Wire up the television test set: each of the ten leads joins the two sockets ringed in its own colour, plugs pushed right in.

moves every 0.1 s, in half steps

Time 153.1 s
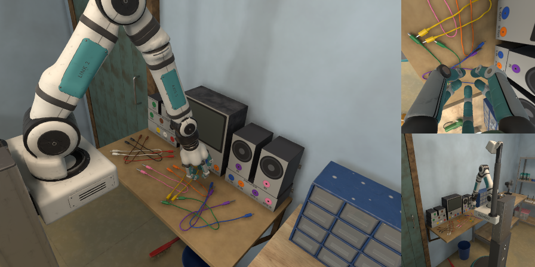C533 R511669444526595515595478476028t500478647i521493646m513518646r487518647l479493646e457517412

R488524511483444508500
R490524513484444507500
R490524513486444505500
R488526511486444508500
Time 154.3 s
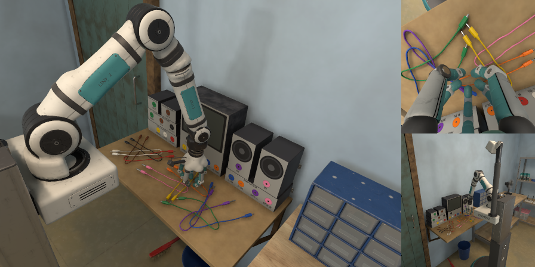C533 R504689452493600502547501588028t500478647i521493646m513518646r487518647l479493646e471534425

R494532506500456511500
R496530504500466508500
R497520500500480506500
R499510499500490503500
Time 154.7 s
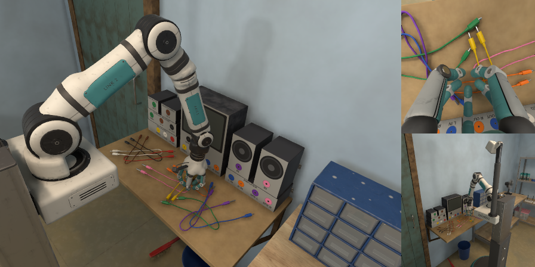C533 R503695453487599499526504596028t500478647i521493646m513518646r487518647l479493646e475541428

hold
hold
R499498499
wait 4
R493500493
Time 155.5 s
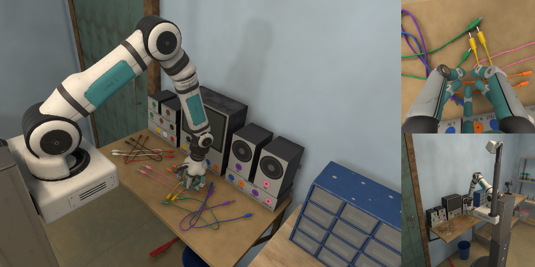C533 R503695453487599499525504597028t500478647i521493646m513518646r487518647l479493646e475541429

R486502486
R482504481
R482506481
R482510481
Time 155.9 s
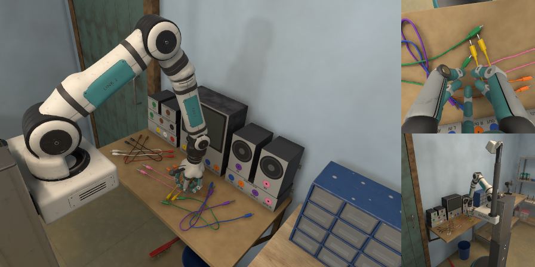C533 R500696450487599499525504597028t500478647i521493646m513518646r487518647l479493646e475540428

R482514481
R482516484
R486518486
R489522488
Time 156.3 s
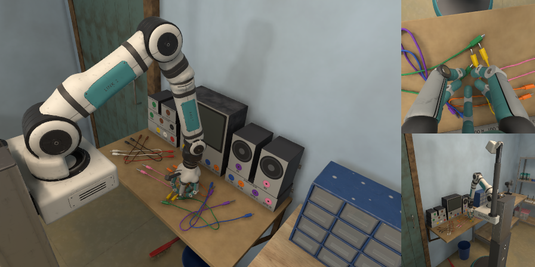C533 R496700447487599499525504597028t500478647i521493646m513518646r487518647l479493646e477542428

R493522493
R497520497
R500518497
R500516497
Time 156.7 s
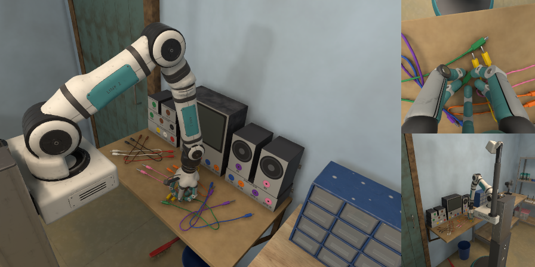C533 R496705446487599499525504597028t500478647i521493646m513518646r487518647l479493646e479546429

R499512499
R500508500
R501506499500500500500
Ri501500502
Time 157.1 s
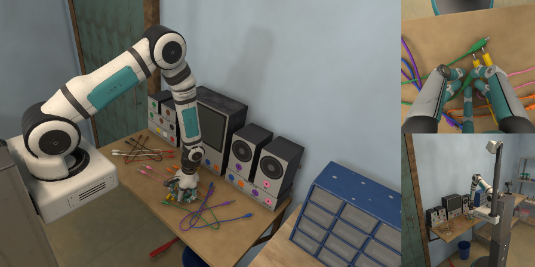C533 R495706446486599499525505597028t500478647i521493645m513518646r487518647l479493646e479547430

Ri501500502
hold
R499508499i501500502
R499510499
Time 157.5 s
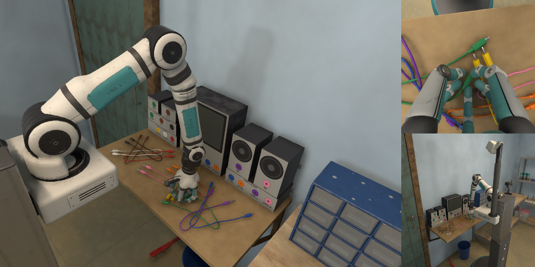C533 R495706446485599499525505597028t500478647i521493646m513518646r487518647l479493646e479547430

hold
R501510499i502500503
hold
Ri503500503
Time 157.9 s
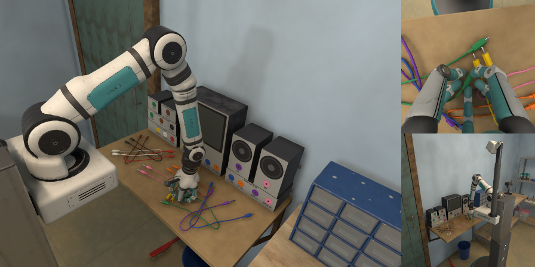C533 R495706446485599499525505597028t500478647i520493646m513518646r487518647l479493646e479547430

hold
Ri503500503
R500512497
R500514497
R500516497i503500503
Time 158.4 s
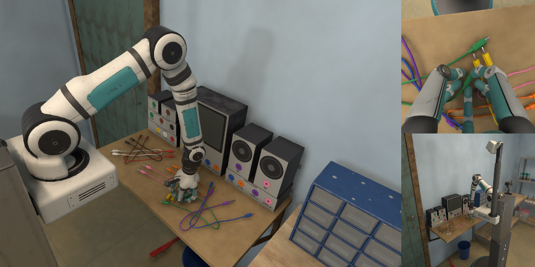C533 R495706446485599499525505597028t500478647i520493646m513518646r487518647l479493646e480547430

hold
R500518500i504500503
hold
Ri504500504
Ri505500504
hold
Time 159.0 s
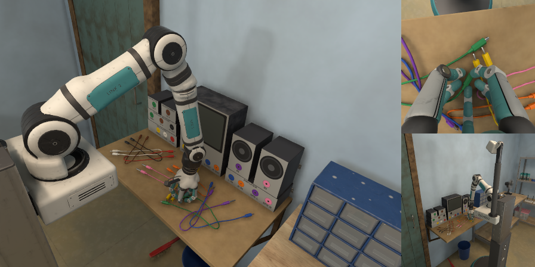C533 R495706446484599499525505597028t500478647i520493646m513518646r487518646l479493646e480548430

R501520499
R500522497
Ri505500504
hold
Ri506500504r499501501l499500501
hold
Rt500502500i504500503m499499500r500500501l500500501
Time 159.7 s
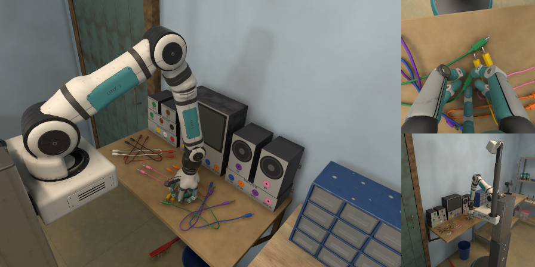C533 R496707446484599499525505597028t500478647i521493646m513518646r488518646l480493646e480548430

R499512499t500505500i502500501m497496500r502496500l504501500
R499504499t500505500i501500501r502496500
R499504499t500505500m497496500r503496500l505502500
Rt500505500m497496500r503496500l505502500
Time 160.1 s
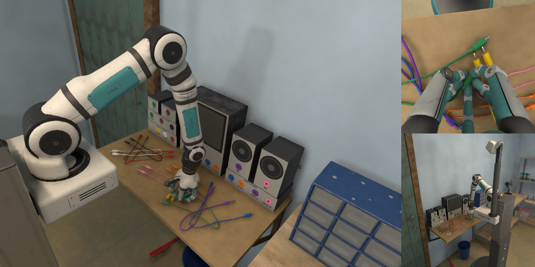C533 R496706446485599499525505597018t500484647i521493646m510514647r489515647l483494647e479547430

Rt500505500m497496500r501500500l500501500
Rt500505500m497496500l499500500
Rt500501499m497495499l499500499
Rt500504497i496502498m497495496r504493496l508502496
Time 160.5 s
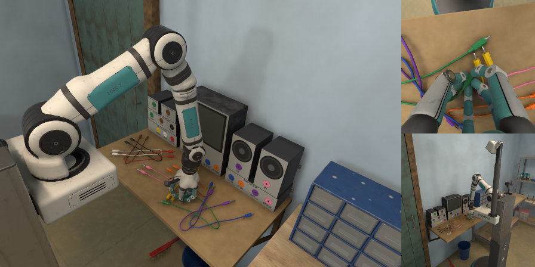C533 R496706446486599499525505597014t500487647i522493646m508511647r490515647l483495647e479547430

Rt500512492i485505492m490486489r511483489l519506490
Rt500520488i475508485m485479481r517477482l527509483
Rt500521486i473509482m484477479r517476480l528510480
Rt500520487i473509483r515477481l526510481
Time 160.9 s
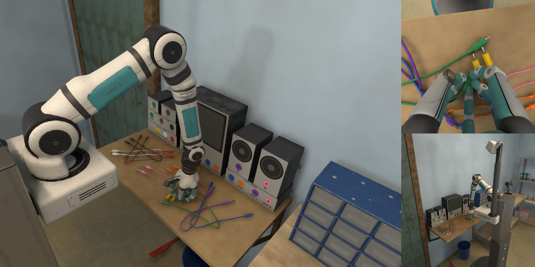C533 R495706446486599499525505597009t500489646i518493644m507510646r493512645l487495645e479547430

Ri478508486l525510482
Ri478508487
R500500497r513476482l525511482
R500494497
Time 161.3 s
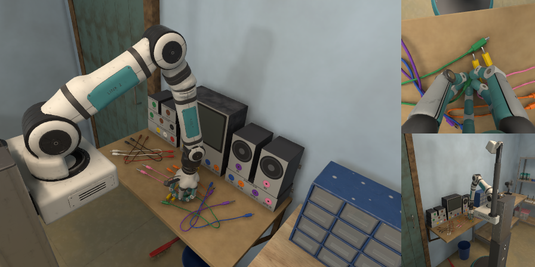C533 R495706446486599499525505597009t500489646i517494644m507510646r494512645l487495645e479547430

R500474497
R501442496503500497500t500518489i482507488m486479482r510479485l521510485
R504416496501500496500t500514492i487506492m489483487r507483490l516509489
R506402494500502494500
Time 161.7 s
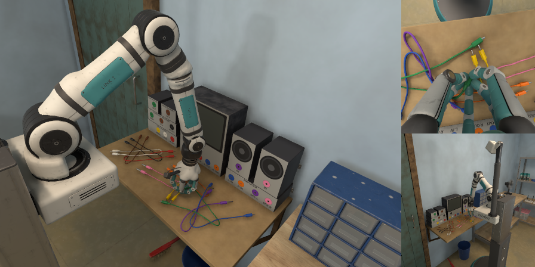C533 R497692445488599500526503597009t500488646i517494645m507510646r493512646l487495646e474537426

R506394494499504493500t500516490i484507490m487480484r508480487l519510486
R507392493500508492500t500518488i482508488m486478481r510478484l522511484
R510394493500512492500t500520486i479509485m484476478r512476481l524512481
R511394492499514493500i479509486r511476482
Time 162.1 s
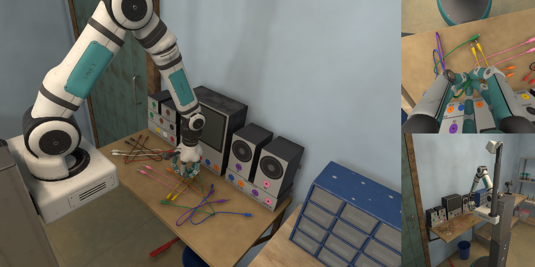C533 R499669444495600501533501595009t500489646i517494644m507510646r494512645l487495645e460520417

R511394492499516493500m485476479
R511394492499518493500
R511394492499520496500
R514394492499522496500
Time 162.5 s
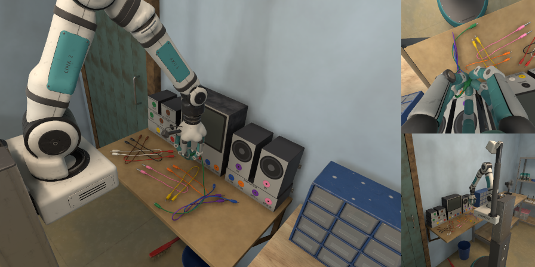C533 R501645443500600501546500589009t500489646i517494645m507510646r494512645l487495645e444509406

R514394492499524499500l523513482
R514394492500524500500
R514396492500524500500r510475483
R514398492500524500500
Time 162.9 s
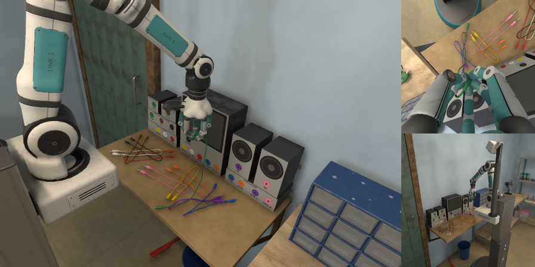C533 R505622442501600500562499579009t500489646i517494645m507510646r493512645l487495645e432504398

R514400492501524499500
R514404492501522496500
R513412490503520494500
R510422490504518496500
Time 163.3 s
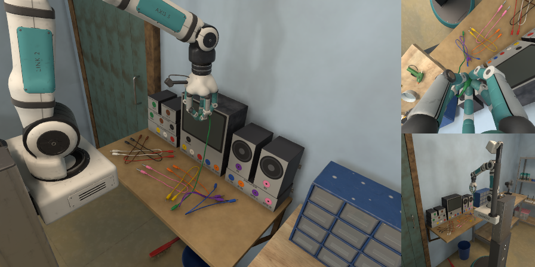C533 R508601440504600502574496567009t500489646i517494645m507510646r493512645l487495645e423503392

R509430492503516494500
R510432493504516493500t501520487m485475479r509475483l523514482
R510430493506514492500
R510428493507514490500
